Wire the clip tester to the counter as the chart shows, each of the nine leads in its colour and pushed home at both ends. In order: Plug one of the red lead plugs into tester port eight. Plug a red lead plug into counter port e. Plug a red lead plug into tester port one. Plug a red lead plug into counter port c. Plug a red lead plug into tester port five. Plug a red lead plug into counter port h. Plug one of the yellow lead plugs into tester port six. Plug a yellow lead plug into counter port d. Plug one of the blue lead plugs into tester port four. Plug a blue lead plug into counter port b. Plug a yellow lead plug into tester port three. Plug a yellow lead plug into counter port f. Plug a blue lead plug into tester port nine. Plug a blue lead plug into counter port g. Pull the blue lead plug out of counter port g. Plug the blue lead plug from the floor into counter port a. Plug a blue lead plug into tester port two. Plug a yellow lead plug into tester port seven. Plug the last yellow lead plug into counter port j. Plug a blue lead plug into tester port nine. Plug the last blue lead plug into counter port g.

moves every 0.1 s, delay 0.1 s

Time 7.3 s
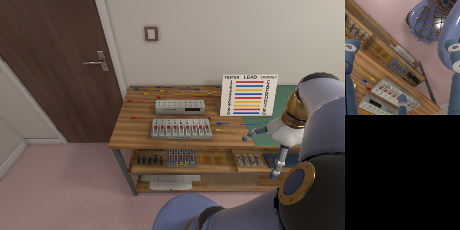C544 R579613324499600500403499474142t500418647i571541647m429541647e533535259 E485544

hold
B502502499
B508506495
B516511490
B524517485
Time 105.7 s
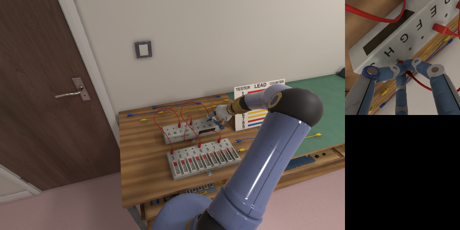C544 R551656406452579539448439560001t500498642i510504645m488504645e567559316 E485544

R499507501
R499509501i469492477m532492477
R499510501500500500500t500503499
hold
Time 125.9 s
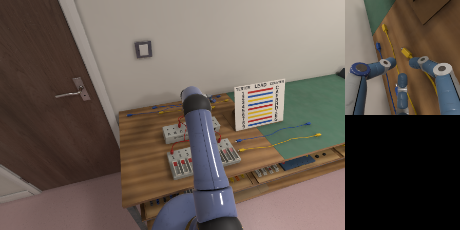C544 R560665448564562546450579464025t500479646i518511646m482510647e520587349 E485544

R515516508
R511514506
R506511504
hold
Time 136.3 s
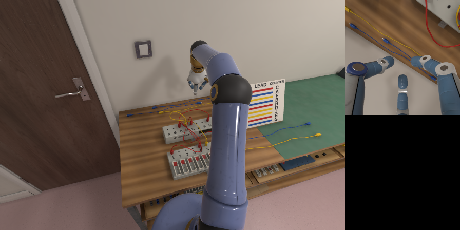C544 R532624431511595531406520472033t500475647i521513647m479513647e534560331 E485544

R499536525507487476500
R500538525506488476500
R500540527506488475500
R501543528506489476500
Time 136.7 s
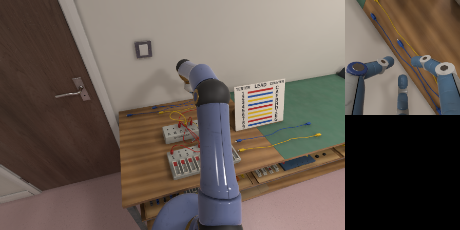C544 R533639443536583543426553459033t500475647i521513647m479513647e525567337 E485544

R503543527506491479500
R505541525505492483500
R507536520503495489500
R508529515502497494500
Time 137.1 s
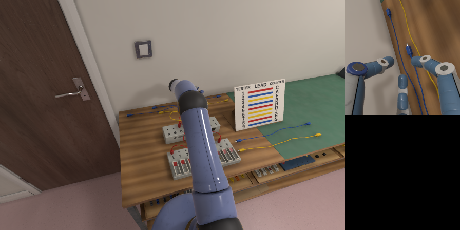C544 R535656455552566555452575455033t500475647i521513647m479513647e515583346 E485544

R505516508502498497500
R501506503
R499501500
hold
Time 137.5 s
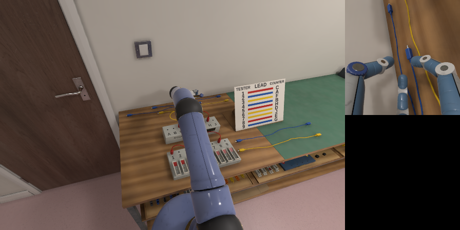C544 R538664459554562557458579455033t500475647i521513647m479513647e514592349 E485544

R501501501
R509506507
R517511513
R518515514
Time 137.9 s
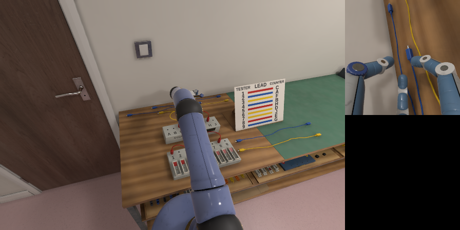C544 R539665460554561557458579455033t500475647i521513647m479513647e515594350 E485544

R514516511
R509515506
R504512503
R501506501
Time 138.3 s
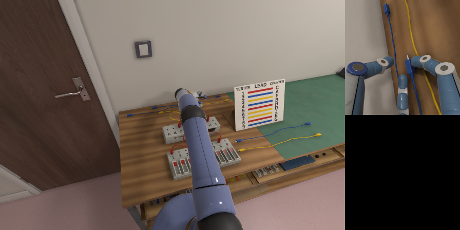C544 R545672465554562557458579455033t500475647i521513647m479513647e519604353 E485544

Ri500501500
hold
Ri500503500
Rt500503500i498501500m502498500
Rt500505500i496500501m504497500
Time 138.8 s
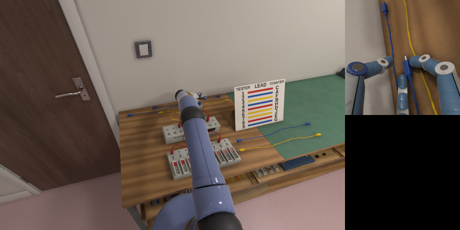C544 R545673465554562557458579455032t500476647i521510646m479512647e519605353 E485544

Rt500505500m504497500
Rt500505500i496500501m505497500
Rt500505500i495499500m505498500
Rt500505500i495499500m505498500
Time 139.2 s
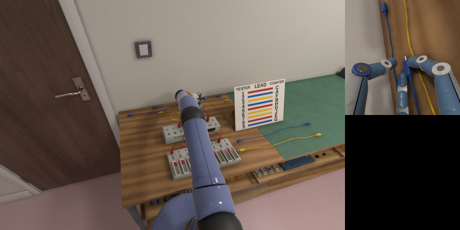C544 R545673465554562557458579455021t500482647i517508647m484509647e519605353 E485544

Rt500505500i494499500m505497500
Rt500505500i499501500m501500500
Rt500503500i498500499m502499499
Rt500506497i489495495m511494495
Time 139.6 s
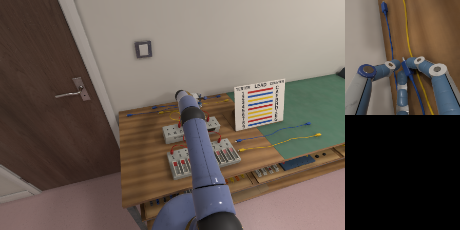C544 R545673465554562557458579455013t500488647i515507647m486508648e519605353 E485544

Rt500513493i479489488m521488488
Rt500519487i470485479m529484478
Rt500516489i470487478m529486478
Rt500511492i473490482m525489482
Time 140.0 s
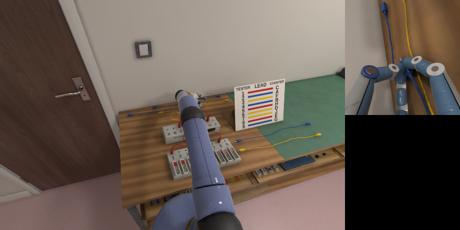C544 R545673465554562557458579455002t500496642i513502646m490503645e519605353 E485544

Rt500511493i472490481m526488481
Rt500512492i471489480m527487480
Ri471489479m527487479
R500500500
hold
R500498500
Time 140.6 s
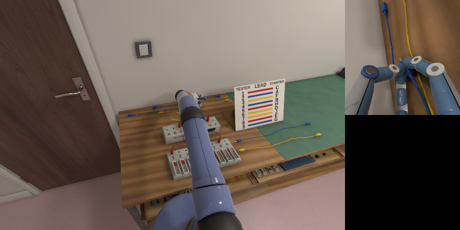C544 R545673465554562557458579455002t500497642i513501646m490503645e519605353 E485544

R500490500
R500481498
R499470492500501501500
R497461484500501502500
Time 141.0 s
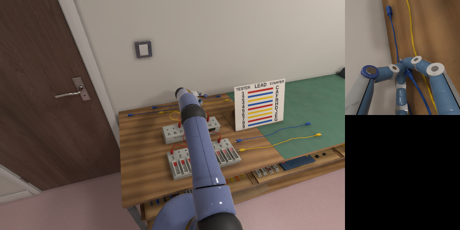C544 R545668464554562557458579455002t500497642i513501646m490503645e519602353 E485544

R495454472500501505500
R493452463500502507500
R492453457500503509500
R492455454500504511500
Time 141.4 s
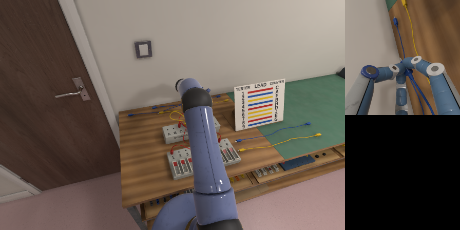C544 R543648452550565557451576458002t500497642i513501646m490503645e518577343 E485544

R492456453500504513500
R493456454499505514500
R493458454499506516500
R493462453499506517500
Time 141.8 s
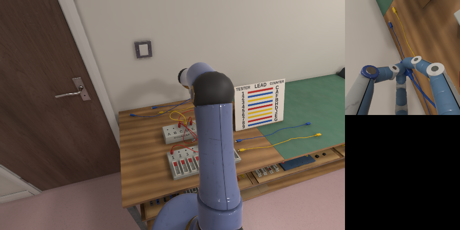C544 R539629431540573556434565462002t500497642i513501646m490503645e522554324 E485544

R493468451499507519500
R492474449498508521500
R492481449497509522500
R492487449496509522500
